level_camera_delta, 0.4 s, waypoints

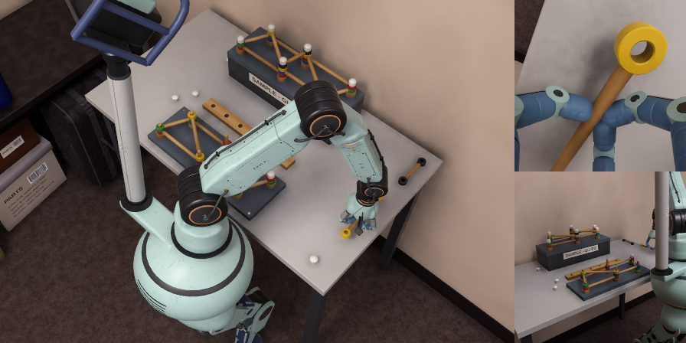R 288 1550 845, -6 100 5, -72 -8 69, 6, tips 0 -15 131, 6 6 130, -5 7 130. Base. Camera 1576, 0 83 55, 100 1 0

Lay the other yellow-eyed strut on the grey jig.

R460450530500530500499t500518488i482487480m518486481 B499500500
